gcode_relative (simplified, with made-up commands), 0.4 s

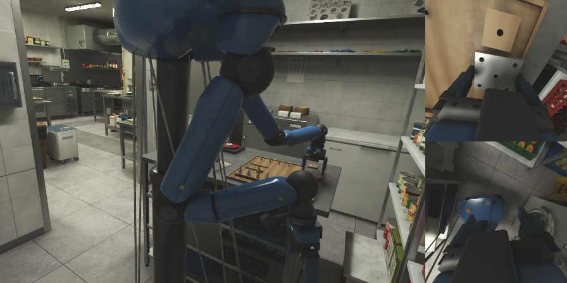R 269 -215 918, 15 0 -99, 8 -100 1, 94. L 569 504 909, 1 0 -100, 89 -46 1, 92. Base. Camera 21 -757 1383, -1 96 -26, 100 2 5

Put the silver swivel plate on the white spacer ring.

T2 G91 G1 X22.8 Y13.4 Z79.5 A2.0 B-2.5 C-0.1 S81.8
